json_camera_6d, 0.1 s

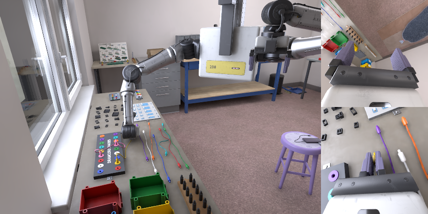R -174 151 1281, -2 8 100, 100 -5 3, 10. L 372 -137 706, 4 93 37, 87 15 -47, 94. Base. Camera 634, -4 -93 -37
{"right": {"position": [-0.174, 0.151, 1.281], "rotation": [-0.053, -0.995, 0.083, 0.998, -0.051, 0.029], "gripper": 0.010}, "left": {"position": [0.372, -0.137, 0.706], "rotation": [0.492, -0.344, 0.800, 0.869, 0.153, -0.470], "gripper": 0.094}, "base": [0.000, 0.000, 0.000]}

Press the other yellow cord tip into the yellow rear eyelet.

{"right": {"position": [-0.174, 0.137, 1.277], "rotation": [-0.052, -0.995, 0.087, 0.998, -0.049, 0.030], "gripper": 0.000}, "left": {"position": [0.372, -0.137, 0.706], "rotation": [0.492, -0.344, 0.800, 0.870, 0.153, -0.469], "gripper": 0.094}, "base": [0.000, 0.000, 0.000]}
